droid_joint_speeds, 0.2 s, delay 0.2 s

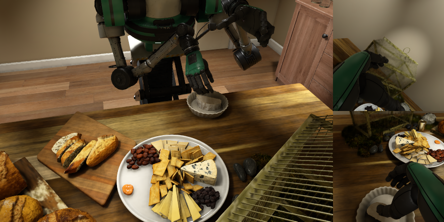R joints 34 -1 -59 125 -17 -105 90, 407 116 129, 22 51 -83, 90 -43 -3, 52, tips 15 12 125, 21 82 126, 4 77 124, -13 80 121, -27 82 109. L joints 49 26 -18 132 10 -73 110, 574 107 406, 68 -72 -13, -73 -68 -7, 96, tips 15 12 123, 21 -106 124, 4 -106 125, -13 -107 122, -28 -104 102. Torso joints 186. Camera 1155 -220 653, -76 17 -63, 22 98 0

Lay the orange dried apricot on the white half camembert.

[0.00, 0.00, 0.00, 0.00, 0.00, 0.00, 0.00, 0.25, 0.000, -0.017, -0.005, -0.006, 0.026, -0.007, 0.002, -0.007, -0.057, 0.006, -0.023, -0.100, 0.003, -0.042, -0.135, 0.00, 0.00, 0.00, 0.00, 0.00, 0.00, 0.00, 0.00, 0.000, 0.000, 0.000, 0.000, 0.000, 0.000, 0.000, 0.000, 0.000, 0.000, 0.000, 0.000, 0.000, 0.000, 0.000, 0.000]
